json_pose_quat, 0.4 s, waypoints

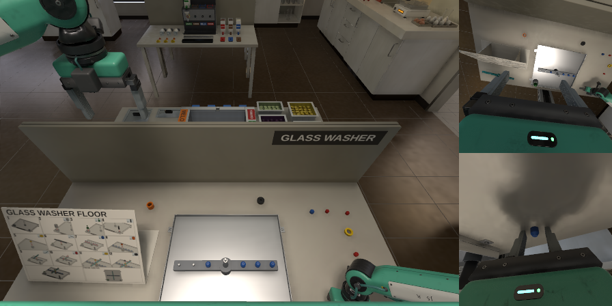R 169 -346 16, -49 13 -86, -26 -97 0, 40. L 505 248 584, 0 0 -100, 0 -100 0, 110. Base. Head 0 48. Camera 133 0 867, 67 0 -75, 0 -100 0
{"right": {"position": [0.169, -0.346, 0.016], "rotation": [0.035, -0.957, 0.126, 0.259], "gripper": 0.040}, "left": {"position": [0.505, 0.248, 0.584], "rotation": [0.001, -1.000, 0.000, 0.001], "gripper": 0.110}, "base": [0.000, 0.000, 0.000], "head": [0.001, 0.838]}

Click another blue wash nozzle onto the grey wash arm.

{"right": {"rotation": [0.035, -0.958, 0.126, 0.257], "gripper": 0.000}, "left": {"position": [0.506, 0.248, 0.584], "rotation": [0.000, -1.000, 0.000, 0.001]}}
